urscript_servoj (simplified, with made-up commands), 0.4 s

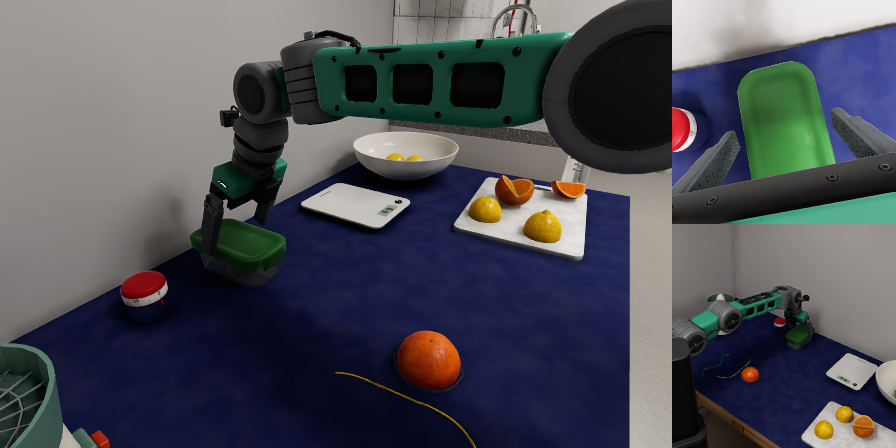R joints 71 72 -4 33 -6 53 -3, 340 -739 82, 20 -38 -90, -89 -46 0, 110. Torso joints 491. Camera 457 -169 388, -42 -77 -47, -87 49 -2
servoj([1.2397, 1.2550, -0.0712, 0.5816, -0.1068, 0.9301, -0.0525])
rq_move(0)
set_torso([0.491])

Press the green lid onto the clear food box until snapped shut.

servoj([1.2404, 0.9895, -0.0074, 0.8137, -0.1036, 0.9015, -0.0577])
